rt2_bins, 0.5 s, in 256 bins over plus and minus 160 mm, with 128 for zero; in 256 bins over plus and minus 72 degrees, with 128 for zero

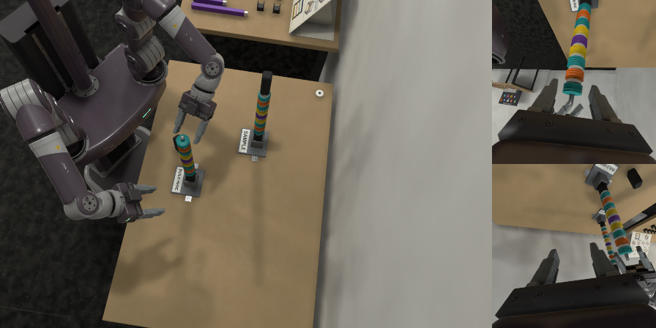R 452 -170 383, 33 62 -71, -88 47 0, 60. L 379 45 371, 12 -70 -71, 98 17 0, 60. Base. Camera 845 -329 1568, -21 32 -93, 78 63 4

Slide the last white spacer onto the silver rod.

0 128 128 128 128 128 128 94 120 211 100 128 129 149 93 128 128 128
